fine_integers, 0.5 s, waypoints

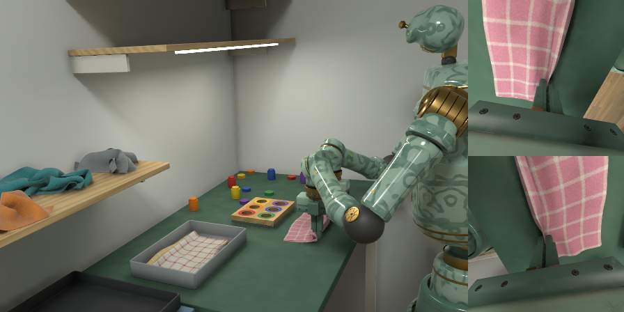R 402 -4 14, 1 0 -100, 100 0 1, 2. L 400 160 14, 1 -1 -100, -100 0 -1, 2. Base. Camera 37 1407 579, 43 -87 -24, -90 -43 -5
40168,-403,1378,22170,22195,102,223,39955,16042,1391,-22219,22208,-136,229,0,0,0

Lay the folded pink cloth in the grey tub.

40421,-366,3297,22013,22033,413,0,40268,16178,3202,-22036,22061,-429,0,-7,-5,1
